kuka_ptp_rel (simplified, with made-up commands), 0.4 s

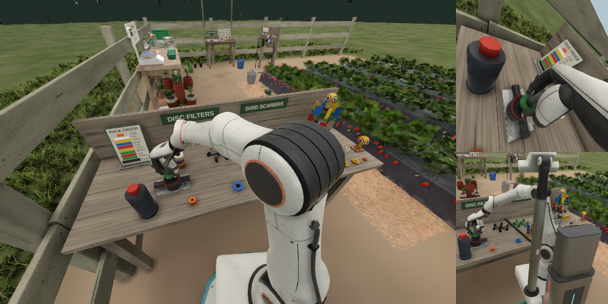R joints -34 12 106 28 37 -68, 513 411 105, 2 3 -100, 42 90 3, 45, tips 22 31 177, 34 96 178, 9 99 177, -15 61 79, -31 60 72. Torso joints 378. Base. Camera 24 153 671, 73 -4 -68, -6 -100 0

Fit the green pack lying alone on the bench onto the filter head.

PTP_REL {A1 -0.03, A2 1.16, A3 0.92, A4 2.71, A5 -1.90, A6 -2.02}
GRIP(30.6)
